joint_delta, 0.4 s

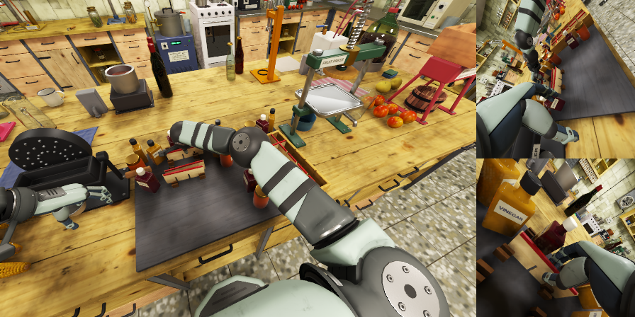R joints 97 -8 53 44 46 6 -27, 692 -3 70, 10 0 -99, 99 -3 10, 14, tips 13 26 105, 20 52 105, 5 53 105, -8 34 56. L joints 163 19 -22 121 -31 -28 -68, 424 249 207, 0 -1 -100, -54 84 -1, 70, tips 12 2 105, 20 -80 105, 6 -81 105, -8 -34 55. Torso joints 720. Base. Head -21 50. Camera 127 -26 629, 60 -23 -77, -36 -93 0

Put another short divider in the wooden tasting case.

R492499496497494503500486t500509500i500493501m500491500r500500500 L500500500500500500500501t500500500i500500500m500499500r500500499 B500500500 E501500
